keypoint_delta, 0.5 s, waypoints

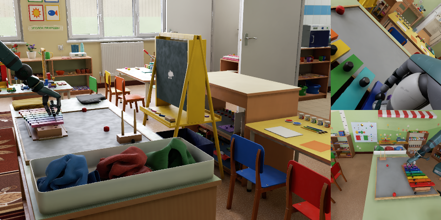R -541 443 1694, 1 100 1, 91 -2 42, 9, tips 15 31 124, 15 65 126, 7 45 63. Base. Camera 534, 0 25 97, 100 0 0

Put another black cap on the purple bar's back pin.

R500482500495500498505500502t500495500i500503500m499499509 B500500500
